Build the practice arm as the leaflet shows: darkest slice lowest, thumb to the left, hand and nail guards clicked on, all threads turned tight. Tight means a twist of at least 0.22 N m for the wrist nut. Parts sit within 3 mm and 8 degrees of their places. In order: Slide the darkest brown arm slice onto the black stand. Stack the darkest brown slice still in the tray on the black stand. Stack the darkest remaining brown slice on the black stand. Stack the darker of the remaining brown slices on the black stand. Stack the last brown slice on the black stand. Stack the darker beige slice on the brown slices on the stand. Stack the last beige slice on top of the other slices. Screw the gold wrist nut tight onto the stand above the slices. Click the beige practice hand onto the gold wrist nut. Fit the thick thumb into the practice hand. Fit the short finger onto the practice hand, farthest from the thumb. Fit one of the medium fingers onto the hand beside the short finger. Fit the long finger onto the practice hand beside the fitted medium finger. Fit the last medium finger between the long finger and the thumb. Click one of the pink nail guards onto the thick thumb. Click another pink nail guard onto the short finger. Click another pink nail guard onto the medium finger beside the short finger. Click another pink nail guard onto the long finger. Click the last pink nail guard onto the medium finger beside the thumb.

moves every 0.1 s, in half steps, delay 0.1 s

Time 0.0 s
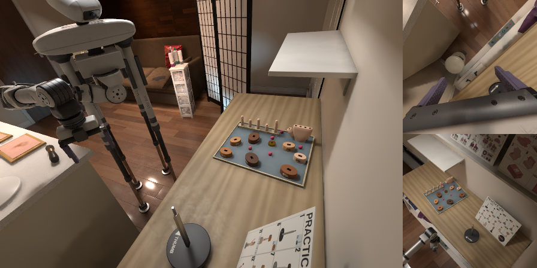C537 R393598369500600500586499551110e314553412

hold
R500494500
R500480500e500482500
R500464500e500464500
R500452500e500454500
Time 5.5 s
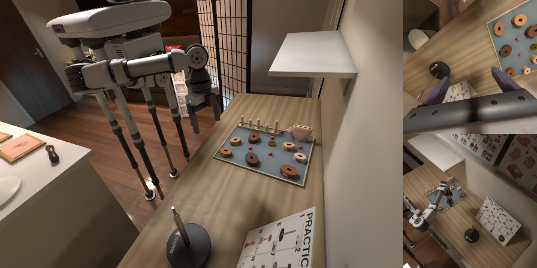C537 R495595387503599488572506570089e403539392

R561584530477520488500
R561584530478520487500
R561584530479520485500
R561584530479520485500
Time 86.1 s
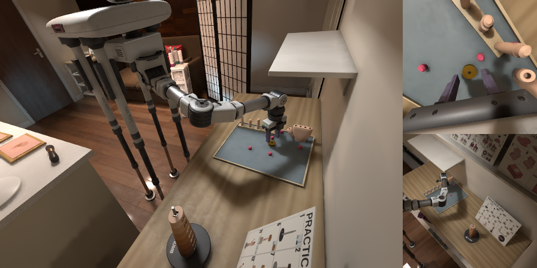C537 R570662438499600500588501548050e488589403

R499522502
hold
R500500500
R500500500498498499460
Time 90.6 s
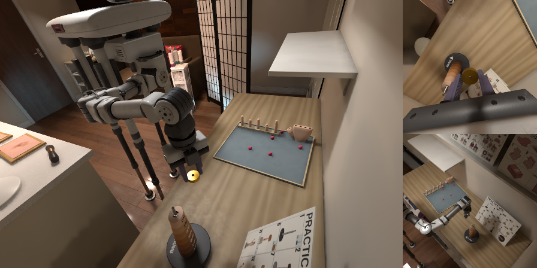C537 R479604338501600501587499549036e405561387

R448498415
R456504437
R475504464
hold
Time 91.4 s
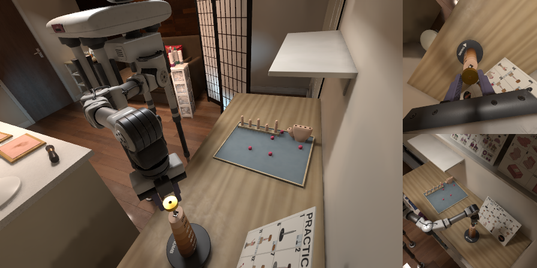C537 R467603319500600500587500549036e408560386

R502522501499486502500
R502528501
R499530502
R499536502
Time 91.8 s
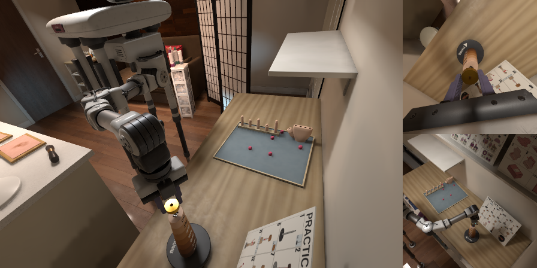C537 R467607319500600500584501554036e408561386

R500538500
R501528498
hold
hold
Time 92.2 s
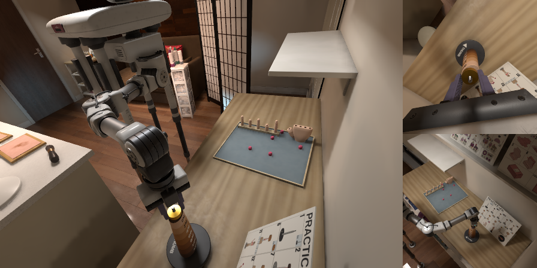C537 R467614319500600500584500554036e407565386

R500504500500546500500
R500504500499592497500
R498502499499612497500e498508499
R498502499501614498500
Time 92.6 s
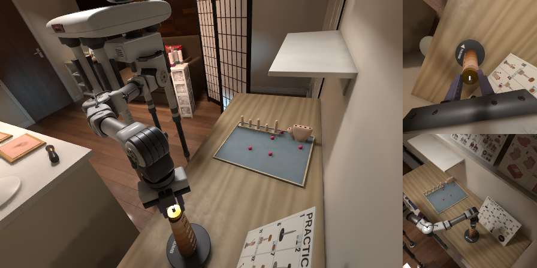C537 R468614319500600499597500526035e407565386

R498502499501616498500
R498502499501616498500
R497502501499616497500
R496502500499616497500
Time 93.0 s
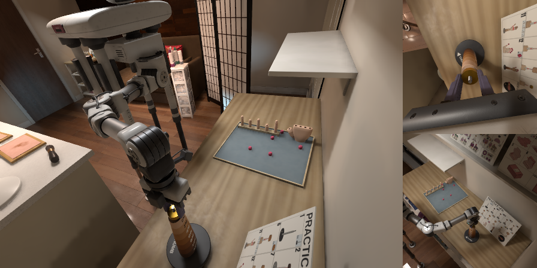C537 R468614319499600499585500447035e407565385

R496502500499616497500
R496502500501616498500
R495502501501618498500e498508499
R495502501501618498500
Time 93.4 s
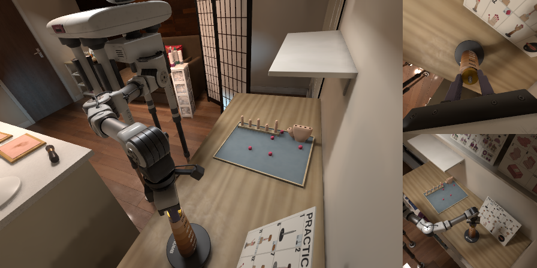C537 R468614319500600499519499402035e407565385

R495502501501616498500
R493502503500616500500
R493502503500616500500
R495502504503616499500
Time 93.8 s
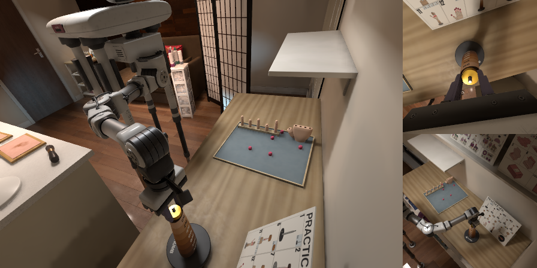C537 R468614318500600499440499420035e407566385

R495502504503616499500
R495502504503616499500
R497500505501616498500e497510501
R497500505501616498500
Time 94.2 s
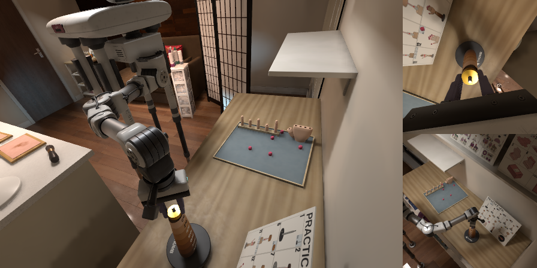C537 R468614318500600499400500490035e407565385

R497500505502616497500
R500500504502616497500
R500500504502616497500
R500500504502616497500
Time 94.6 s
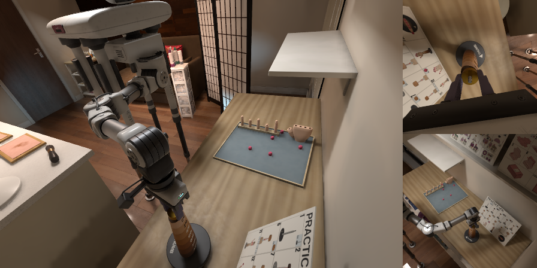C537 R467614318499600499426500567035e407567385

R500500504500616496500
R500500504499616497500
R501500503501616498500
R501500503501608498500
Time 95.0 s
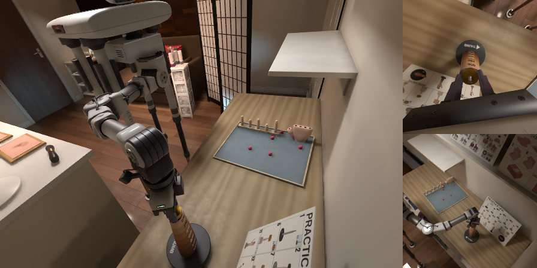C537 R467614319500600499499501600035e407567385

R499500502501570498500
hold
hold
hold
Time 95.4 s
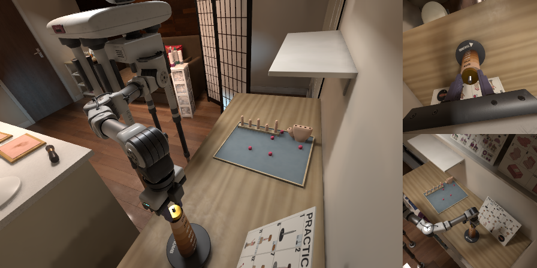C537 R467614319499600499549501587035e407566385

R500500500500500500510
hold
hold
hold
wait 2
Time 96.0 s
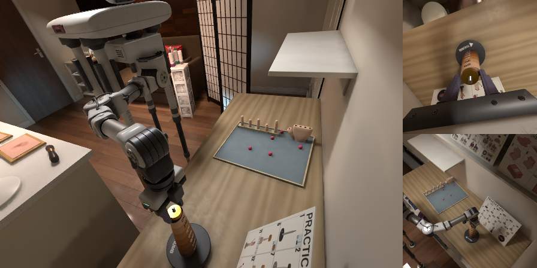C537 R467614319499600499549501587045e407566385

R500500500500476500500e500510500
R500500500500436500500
R502500501500404500500
R500498500500392500500
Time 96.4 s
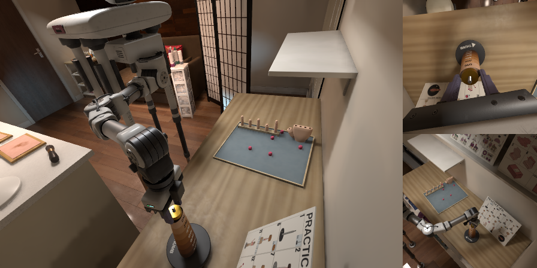C537 R467614319500600499521501598045e407568385

R500498500499392502500
R500500500499392502500
R500500500499392502500
R500500500501392503500
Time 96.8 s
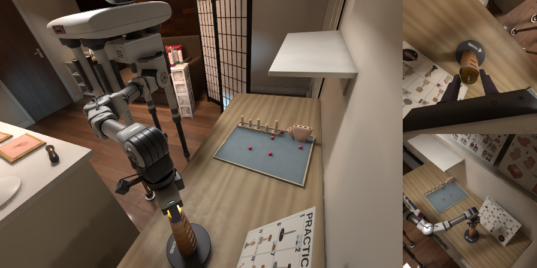C537 R467614319500600499446501584045e407567386

R500500500501392503500
R500500500500392500500
R500498500500392500500
R500498500499392502500
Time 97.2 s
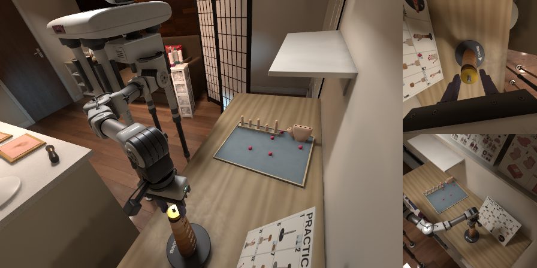C537 R467614319500600499402500521045e407566385

R500500500499390502500
R500500500500390500500
R500500500500392500500
R500500500499392502500
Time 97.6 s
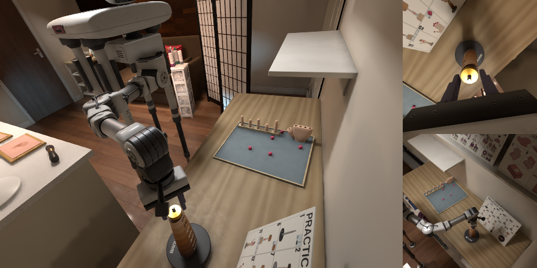C537 R467614319500600499416500445045e407566386

R500500500499392502500
R500498500501392503500
R500498500501392503500
R500500500500392500500
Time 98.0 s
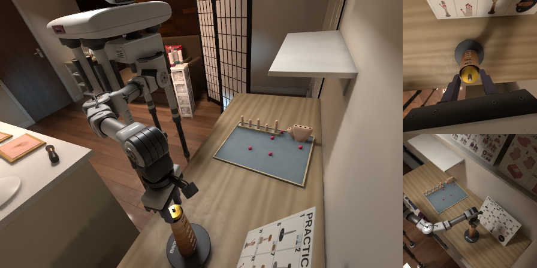C537 R467614319499600499479499402045e407565386

R500500500500392500500
R500500500500392500500
R500500500499392502500
R500500500499392502500
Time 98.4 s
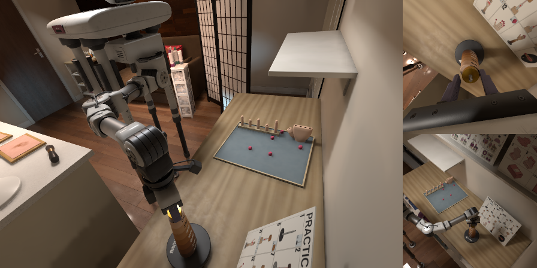C537 R467614319500600499554499416045e407565386

R500500500501392503500
R500500500501392503500
R500500500500390500500
R500498500500390500500
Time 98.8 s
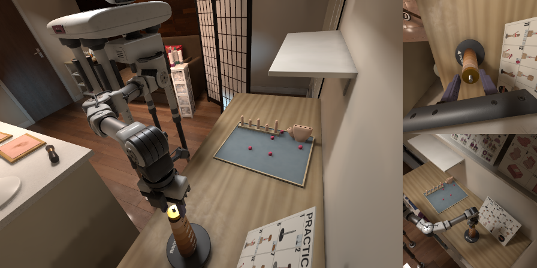C537 R467614319500600499598500479045e407565386

R500498500500416500500
R500500500499458502500
hold
hold
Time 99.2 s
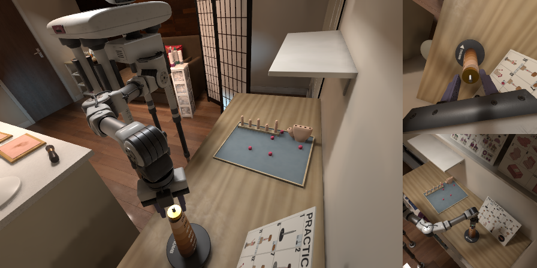C537 R467613319500600499596500527045e407565386

R500500500500500500460
R500500500500500500460
R500500500500500500460
R500500500500500500460
R498500499500500500490
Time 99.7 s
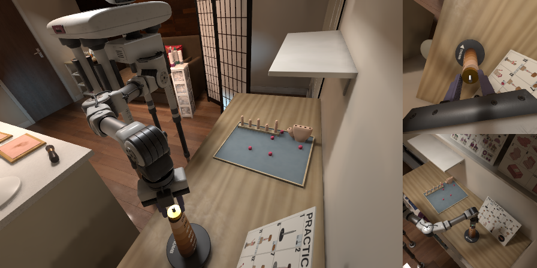C537 R468613319500600499596500528035e407565386

R498500499500500500490
R498500499500524500490e501508498
R498500499500566500500
R498500499501598498500
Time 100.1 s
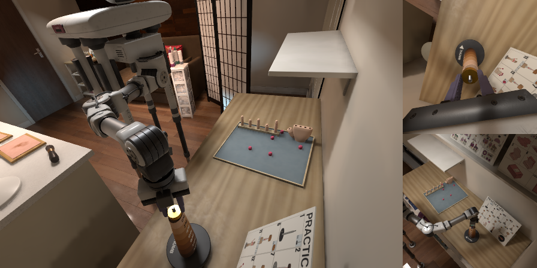C537 R468613319500600499599500516035e407565386

R498500499501608498500
R498500499501610498500
R497500501499610497500
R496500500499610497500
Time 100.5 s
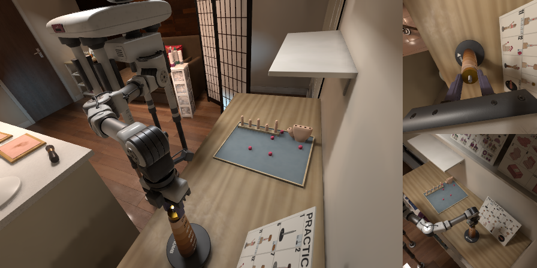C537 R468613319500600500582500443035e407565385

R496500500500610500500
R496500500500612500500
R495498501500612500500
R495498501501610498500e498506499
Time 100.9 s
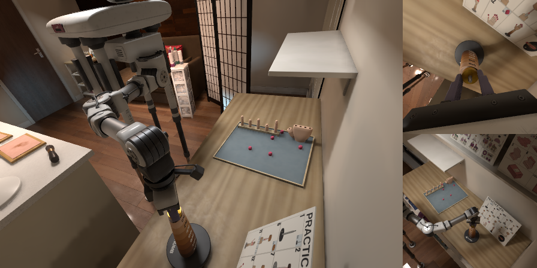C537 R468614319500600499518499402035e407565385

R495498501501610498500
R493498503500610500500
R495498504502610501500
R495498504503610499500
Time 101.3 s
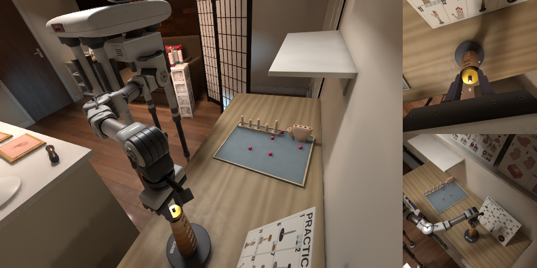C537 R468614318500600499443499418035e407566385

R495498504503610499500
R495498504501610498500
R497498505501610498500
R497498505503610499500
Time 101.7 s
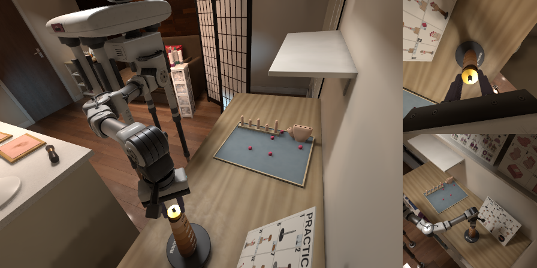C537 R468614318500600498402500482035e407565385

R498498503504610498500
R498498503502610497500e501506498
R497498505501610498500
R500498504501610498500
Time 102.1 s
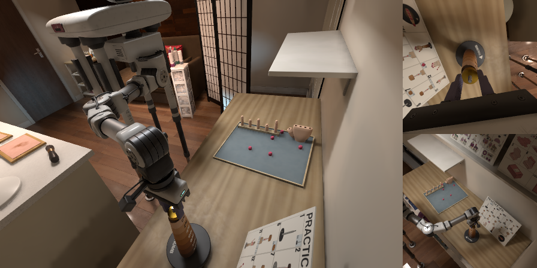C537 R467614318500600499418500557035e407566385

R500498504501610498500
R500498504499610497500
R500498504499610497500
R501498503499610497500
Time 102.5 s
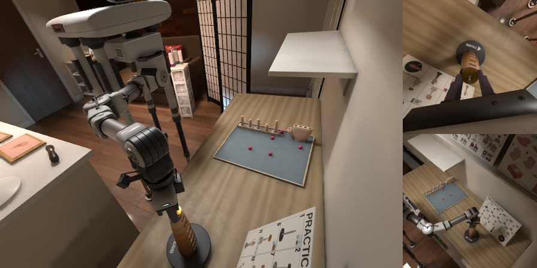C537 R467614319500600499482501598035e407566385

R501498503501610498500e499510502
R501498503501586498500
R499498502501544498500
hold
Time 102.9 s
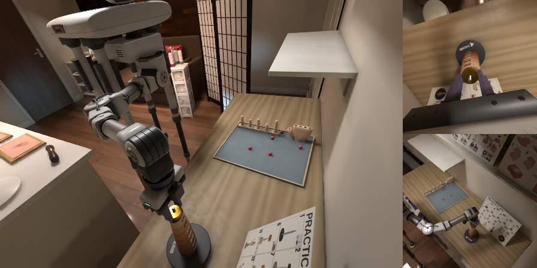C537 R467614319499600499547501588035e407567385

hold
R500498500501500498510
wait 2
R499498502500500500500
hold
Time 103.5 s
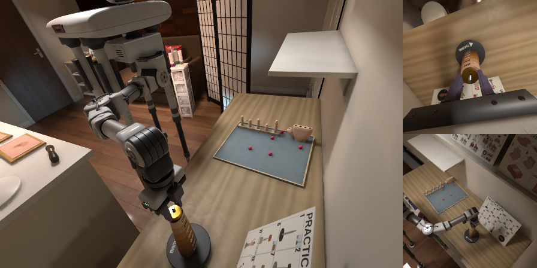C537 R467614319500600499549501587035e407567385

hold
R501500498500494500500
R503500499500456500500
R502500501500416500500
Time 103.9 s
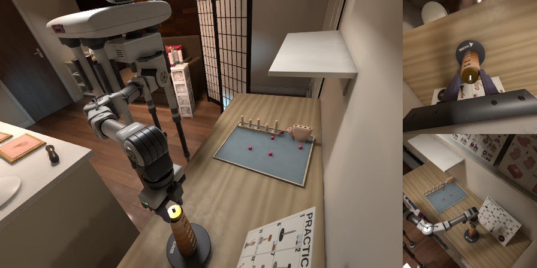C537 R467613319500600499548501588045e407567385

R499500502502396501500
R498500499501392503500
R500500500499392502500
R500500500500392500500
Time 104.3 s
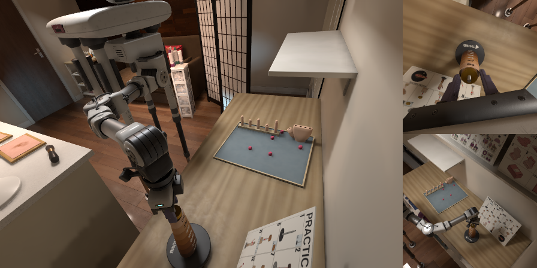C537 R467613319500600500482500598045e407566385

R500500500500392500500
R500500500499392502500
R500500500499392502500
R500500500499392502500
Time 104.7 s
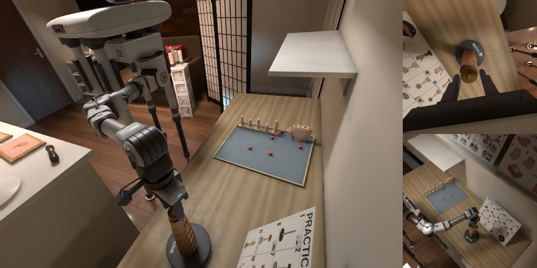C537 R467613319500600499418500557045e407566386

R500500500499392502500
R500500500499392502500
R500500500500392500500
R500500500502390501500
